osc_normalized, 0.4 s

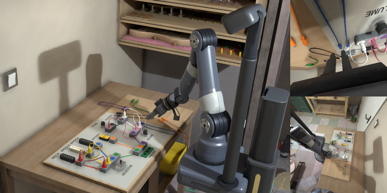R 439 -149 72, 71 3 -71, -4 100 0, 17. Base. Camera -272 1505 1035, 37 -82 -43, -90 -43 5

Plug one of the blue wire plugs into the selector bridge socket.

[0.002, 0.000, -0.079, 0.000, 0.000, 0.000, 0.68, 0.000, 0.000, 0.000]
